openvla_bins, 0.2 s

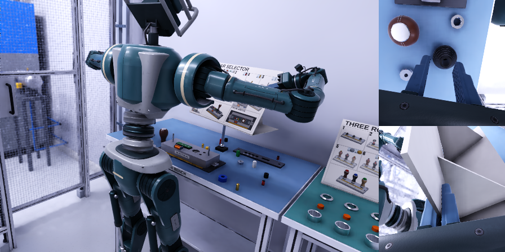R 330 -157 1148, -76 12 64, 64 37 68, 3. L -206 -20 1410, 3 98 19, -76 15 -64, 33. Base. Camera 540, 8 -95 -30

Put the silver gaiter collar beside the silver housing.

103 119 158 128 123 126 0 122 119 140 144 126 140 78 128 128 128
